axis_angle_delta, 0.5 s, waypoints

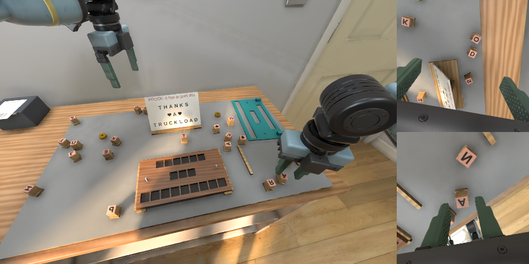R 397 -231 885, 1 0 -100, -28 -96 -1, 35. L 667 231 1013, -1 0 -100, 99 -16 -1, 110. Base. Head 0 47. Camera 220 0 1223, 68 0 -73, 0 -100 0

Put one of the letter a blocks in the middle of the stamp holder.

right position: 0.0 0.1 -1.1; rotation: 0.01 0.24 -0.97 2.1
left position: 0.5 0.3 -1.6; rotation: 0.03 0.00 -1.00 2.7; gripper: 7.0
head: -0.1 0.0
